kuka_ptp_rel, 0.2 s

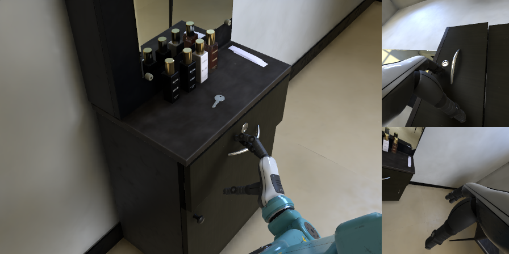R joints 126 33 -79 119 68 -97 83, 582 -93 829, 0 0 -100, 100 0 0, 96, tips 15 -12 123, 21 106 124, 4 106 125. L joints 49 21 -66 54 -79 -71 93, 678 292 457, 67 66 -34, -67 33 -67, 96, tips 15 12 123, 21 -106 124, 4 -106 125. Torso joints 25. Camera 47 436 1186, 72 -6 -69, -9 -100 -2

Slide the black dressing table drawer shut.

L: PTP_REL {A1 0.93, A2 -0.08, A3 0.09, A4 -1.93, A5 -0.14, A6 1.07, A7 1.42}
